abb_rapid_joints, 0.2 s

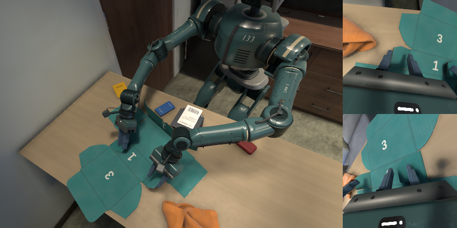R joints 75 9 -77 43 -108 43 38, 726 -34 31, 58 37 -72, 6 -90 -42, 36. L joints 85 25 -94 61 -115 56 51, 708 184 55, 58 0 -81, 10 -99 7, 42. Torso joints 306. Base. Camera 780 376 734, -37 -46 -81, -77 64 -1
T_ROB_R: MoveAbsJ [74.7,9.2,-77.1,43.5,-108.1,42.7,38.4], vmax, fine, tool0;
T_ROB_R: g_MoveTo 36.0;
T_ROB_L: MoveAbsJ [85.4,25.0,-93.6,60.6,-114.8,55.7,51.4], vmax, fine, tool0;
T_ROB_L: g_MoveTo 41.6;
Set_torso [306.0];
Set_base [0.0,0.0,0.0];

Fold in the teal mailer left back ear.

T_ROB_R: MoveAbsJ [72.9,5.8,-75.9,36.5,-104.4,41.9,32.2], vmax, fine, tool0;
T_ROB_R: g_MoveTo 38.2;
T_ROB_L: MoveAbsJ [85.8,21.2,-92.4,57.5,-112.9,56.0,50.7], vmax, fine, tool0;
T_ROB_L: g_MoveTo 37.5;
Set_torso [304.3];
Set_base [-0.1,0.0,0.0];
